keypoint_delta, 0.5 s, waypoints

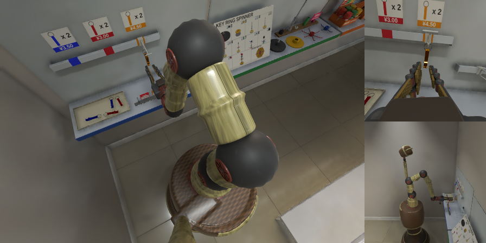R -158 637 623, -44 7 89, 88 -14 45, 22. Base. Camera 825, 0 89 45, 100 0 0

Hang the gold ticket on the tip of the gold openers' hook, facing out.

R488478506530638446496605467 B501500500
